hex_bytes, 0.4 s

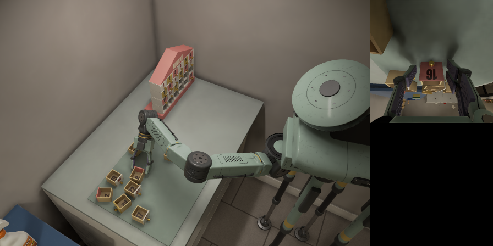R -223 1217 757, -18 79 -59, 95 -1 -30, 64. Base. Camera 1255, -1 76 65, 100 1 0

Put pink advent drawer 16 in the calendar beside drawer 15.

7FE8017FC8097FE80BAA6800800800
